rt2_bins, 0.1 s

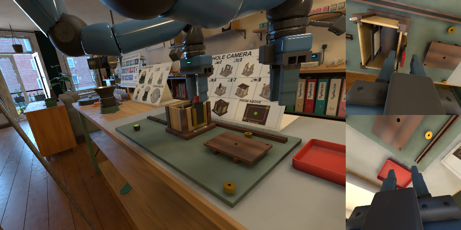R 555 -221 145, -1 0 -100, 71 71 -1, 34. L 520 5 136, 0 -1 -100, 0 -100 1, 34. Base. Camera 147 -376 240, 55 78 -28, 79 -60 -11

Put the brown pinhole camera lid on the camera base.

0 128 128 128 128 128 128 163 128 128 128 128 128 128 163 128 128 128
